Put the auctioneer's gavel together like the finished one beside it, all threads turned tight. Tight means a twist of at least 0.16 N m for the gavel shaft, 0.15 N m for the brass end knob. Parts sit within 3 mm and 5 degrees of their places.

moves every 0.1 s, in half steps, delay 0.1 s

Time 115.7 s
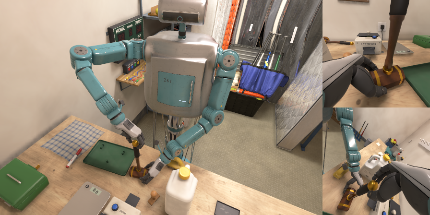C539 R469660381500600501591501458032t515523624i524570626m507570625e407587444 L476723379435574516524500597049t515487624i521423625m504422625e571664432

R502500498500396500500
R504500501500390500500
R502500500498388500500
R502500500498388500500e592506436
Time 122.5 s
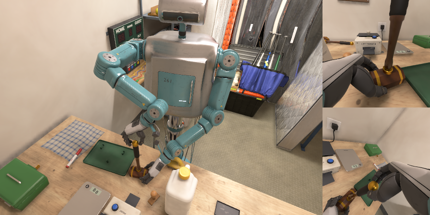C539 R469660381500600500400500498031t515523624i524570625m506570625e443584419 L476723379435574516524500597049t515487624i521423625m504423625e571664432

R498500500500390500500e440466532
R500500502500390500500
R500500500500390498500e430474546
R498500500500390498500
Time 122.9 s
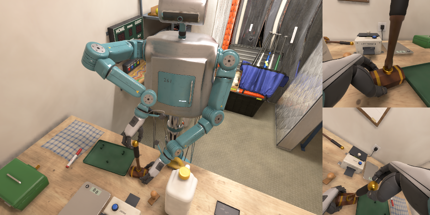C539 R469660382500600500434500425032t515523624i524571625m506570625e430577426 L476723379435574516524500597049t515487624i521423625m504423625e571664432

R498500500500390500500e415510561
R498500498500392500500e416528564
R497502497500394498500
R497502497500410498500
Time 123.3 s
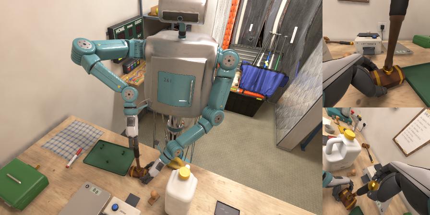C539 R469660382499600501511501401032t515523624i524571625m506570625e413577439 L476723379435574516524500597049t515487624i521423625m504423625e571664432

R499498496500438498500
R501498494500460500500
R501500496500466500500
R498502500500468500500e523470491
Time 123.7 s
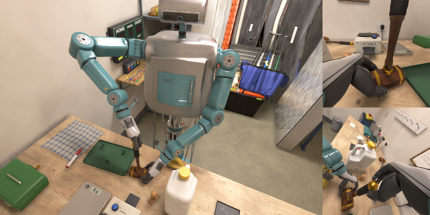C539 R469660381500600500550500413032t515523624i524571625m506570625e411573443 L476723379435574516524500597049t515487624i521423625m504423625e571664432

R498500498500468500500e510494494
R501500496500466500500
R500500498500458500500e461580512
R498502500500446500500
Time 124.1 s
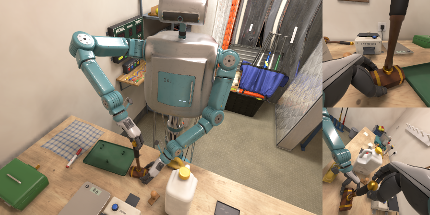C539 R469660381499600500572500431032t515523624i524571625m506570625e413572442 L476723379435574516524500597049t515487624i521423625m504423625e571664432

R496502501500438500500
R500500500500432500500
R502500498500414500500 Lt501465491m501513496
R502500498500396500500e551542446
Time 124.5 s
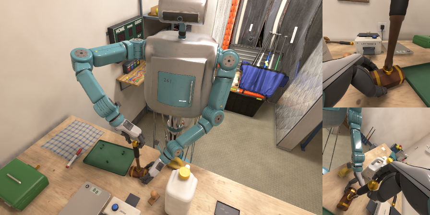C539 R469660381499600500596501472032t515523624i524571625m506570625e408589443 L476723379435574516524500597049t515487624i521423625m504422625e571664432

R502500498500388500500
R502500498500388500500e584520435
R502502500500390500500
R502500500500388502500e601502442
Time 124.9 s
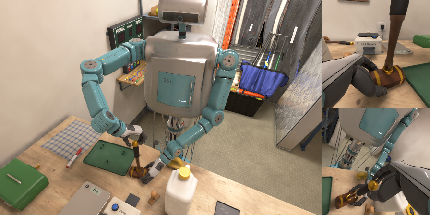C539 R469660381501600500586499551032t515523624i524571625m506570625e421597430 L476724379435574516524500597049t515487624i521423625m505423625e571664432

R500500500499388504500
R500500500499388504500
R498502500499388504500e575490476
R498500500497402503500
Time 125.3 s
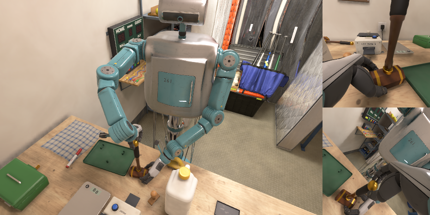C539 R470660381501600501520499598032t515523624i524571625m506570625e441598419 L476724379435574516524500597049t515487624i521423625m505423625e571664432

R498498500500444502500
R498500500500482502500
hold
hold
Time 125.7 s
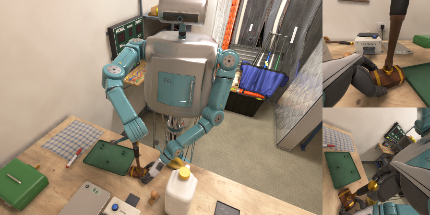C539 R470660381500600500485500599032t515523624i524571625m506570625e447596417 L476724379435574516524500597049t515487624i521423625m505423625e571664432

Rt500504500i500496500m500496500
Rt500505500i500495500m500495500
Ri500495500m500495500
Rt500504499i500498499m500498499
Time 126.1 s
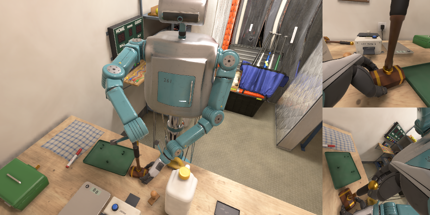C539 R470660381500600500485500599026t515526624i524568625m506567625e447596417 L476724379435574516524500597049t515487624i521423625m505423625e571664432

Rt501513497i499495499m500495498
Rt502520494i498492498m500492497
R500500500500514500500t501518495m500492497
R498500500500554500500t501516495i499491498m500491497
R498500498500592500500t501514496i499492498e456506515
R498500498500608500500t501513496i499493498m500492497
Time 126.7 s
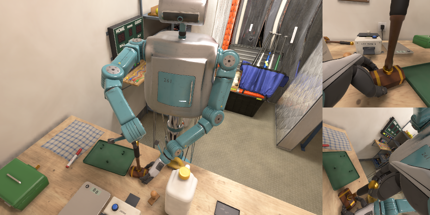C539 R470660381500600500503500600021t515529624i524566625m506566625e445597418 L476723379435574516524500597049t515487624i521423625m505423625e571664432

R498500498500610500500t501511497i499494498m500494498e417498533
R498500500500610500500t501510497
R498500500500610500500i499496499
R498500500500610498500e403486567
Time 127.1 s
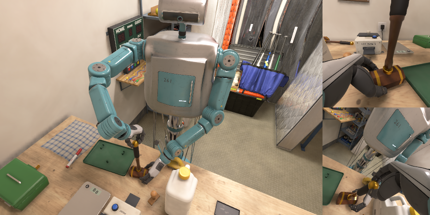C539 R469660381499600500568501574022t515529624i524565625m507566625e429597425 L476724379435574516524500597049t515487624i521423625m505423625e571664432

R498500500498610498500
R498502500498610500500i499495499
R498500502500604500500e447456556 Le502500502
R500500502500584500500
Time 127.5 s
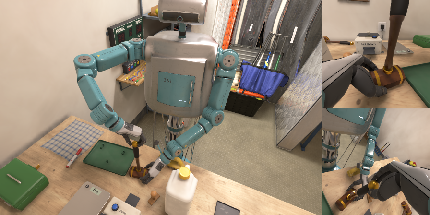C539 R469660381499600500599501490022t515529624i524566625m507566625e411593439 L476724379435574516524500597049t515487624i521423625m505423625e571664432

R500502500500566500500
R500502498500558500500e505438507
R498500500500554500500
R498500502500550500500e519444496
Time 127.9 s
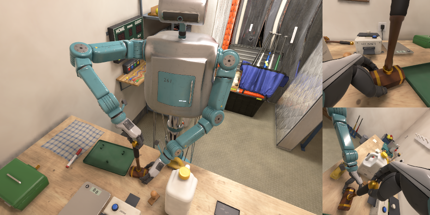C539 R469660381499600500583501444022t515529624i524566625m507566625e408581444 L476724379435574516524500597049t515487624i521423625m505423625e571664432

R500502502500546498500e504484501
R500502502500544498500e489522506
R498500500500544500500e479546510
R498502498500556500500e483566504
